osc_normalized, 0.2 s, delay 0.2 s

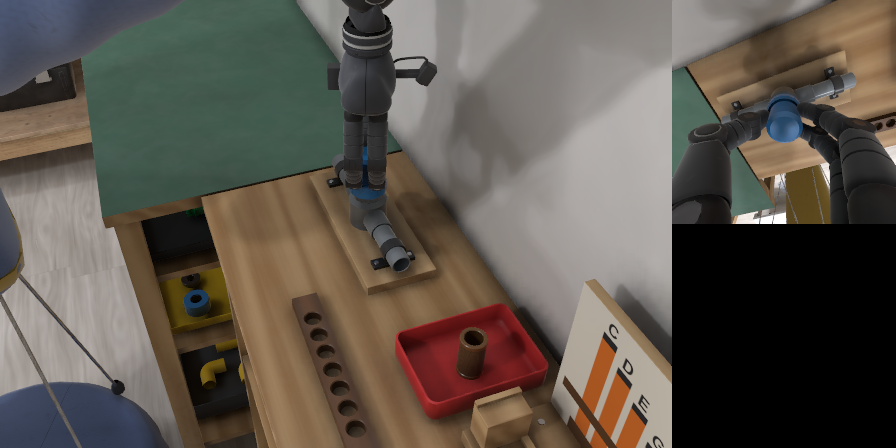R 605 -314 891, -1 0 -100, -62 -79 0, 31, tips 0 -28 176, 15 26 177, -15 24 177. Camera 152 -950 1466, 40 64 -66, 83 -56 -3

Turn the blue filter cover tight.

[0.000, -0.003, 0.001, 0.007, 0.008, -0.570, 0.79, 0.000, 0.000, 0.000, 0.000, 0.000, 0.000, 0.000, 0.000, 0.000]
